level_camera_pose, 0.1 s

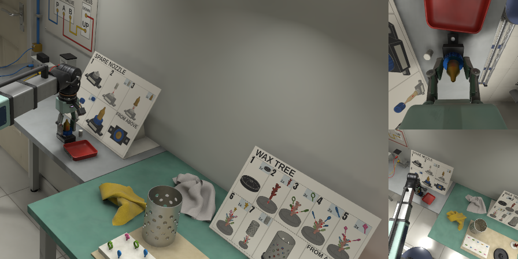R -347 875 1462, 0 100 0, -67 0 -74, 44. Camera 922, 8 47 88, 98 -17 0
R413719616500600500433500426044

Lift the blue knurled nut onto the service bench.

R413718616500600500496500400030
